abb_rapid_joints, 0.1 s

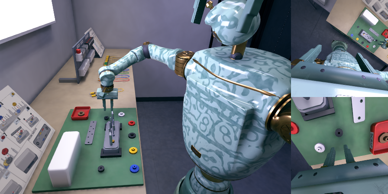R joints 94 88 -105 106 -121 85 105, 376 -494 59, 2 -1 -100, 94 -35 2, 28. L joints 170 22 -102 82 -91 144 -173, 298 107 595, 17 0 -99, 0 -100 0, 110. Torso joints 330. Base. Camera 594 389 631, -40 -78 -48, -90 44 4
T_ROB_R: MoveAbsJ [93.9,87.8,-105.3,105.9,-120.8,84.7,105.0], vmax, fine, tool0;
T_ROB_R: g_MoveTo 27.7;
T_ROB_L: MoveAbsJ [170.2,22.5,-101.6,81.7,-90.5,144.4,-172.8], vmax, fine, tool0;
T_ROB_L: g_MoveTo 110.0;
Set_torso [329.8];
Set_base [0.0,0.0,0.0];

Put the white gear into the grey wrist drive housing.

T_ROB_R: MoveAbsJ [92.0,94.2,-105.2,116.0,-123.7,84.4,109.2], vmax, fine, tool0;
T_ROB_L: MoveAbsJ [170.2,22.5,-101.5,81.8,-90.5,144.3,-172.7], vmax, fine, tool0;
